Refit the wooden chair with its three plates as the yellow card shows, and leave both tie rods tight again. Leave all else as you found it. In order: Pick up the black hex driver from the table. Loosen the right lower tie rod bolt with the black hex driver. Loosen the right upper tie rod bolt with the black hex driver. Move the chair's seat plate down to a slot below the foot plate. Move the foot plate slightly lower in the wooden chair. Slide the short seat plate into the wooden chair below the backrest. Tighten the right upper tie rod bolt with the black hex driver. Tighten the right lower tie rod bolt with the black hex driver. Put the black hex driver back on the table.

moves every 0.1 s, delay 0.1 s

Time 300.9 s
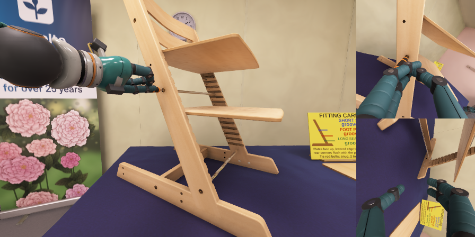C507 R605536312482550585489413548046t500468645i512531647m488532646e639481196 L482488348554503584575453453000t500493639i512504643m488490655e384467270 E505507

Lt500517503i500488502m500489501
Lt500520505i500490504
Lt500523507i500490506
Lt500525508m500489501
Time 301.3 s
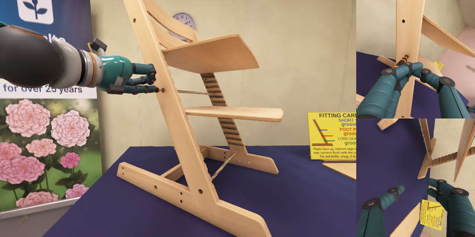C507 R605536312482550585489413549046t500468645i512531647m488532646e639481196 L482488348554503584575453453000t500501637i512507638m488489654e384467270 E505507

Lt500527508
L495501504t500527507
L494501502t500517503i500490504
L493501499i500488505
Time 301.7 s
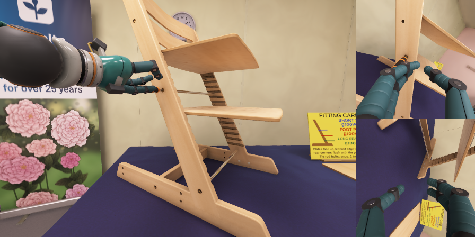C507 R605536312482550585489413549046t500468645i512531647m488532646e639481196 L482487348554502584575453453018t500529645i512500643m488487654e384467270 E505507

L490501494i500488504m500492501
L490500488i500498501m500493500
L489500485i500504498m500493500
L489500485i500506498m500493499
